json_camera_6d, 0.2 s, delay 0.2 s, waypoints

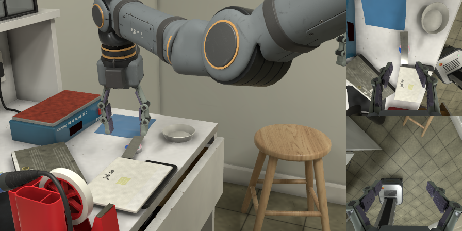R 461 -130 1083, 2 93 38, 93 -16 34, 106. L -95 21 883, 4 89 45, 98 4 -17, 60. Camera 424, -2 -93 -38
{"right": {"position": [0.461, -0.130, 1.083], "rotation": [-0.375, -0.342, 0.862, 0.927, -0.156, 0.342], "gripper": 0.106}, "left": {"position": [-0.095, 0.021, 0.883], "rotation": [0.171, -0.451, 0.876, 0.985, 0.045, -0.169], "gripper": 0.060}}

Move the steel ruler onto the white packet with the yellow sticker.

{"right": {"position": [0.461, -0.130, 1.083], "rotation": [-0.375, -0.343, 0.861, 0.927, -0.155, 0.342], "gripper": 0.106}, "left": {"position": [-0.093, 0.049, 0.890], "rotation": [0.171, -0.450, 0.876, 0.985, 0.044, -0.169], "gripper": 0.038}}
